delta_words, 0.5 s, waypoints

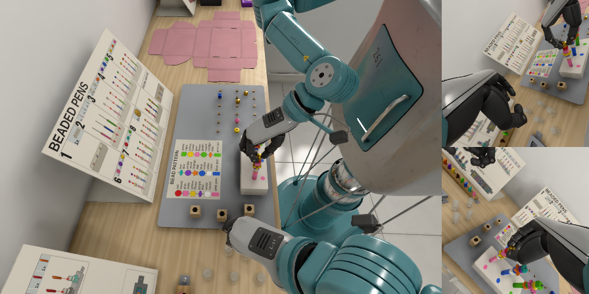R 85 486 297, 0 100 -1, -99 0 -10, 6, tips 15 36 124, 24 57 126, 6 57 125. L 48 448 85, 0 100 0, 85 0 -53, 13, tips 17 -27 106, 17 -66 107, 6 -44 74. Base. Camera 660, -1 84 55, 100 1 0

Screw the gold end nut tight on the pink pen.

R right 1 away 1 tipaway 1 cw 5 open 5t499497500i500503500m500503500 L open 1t500500500i500500500m500500499
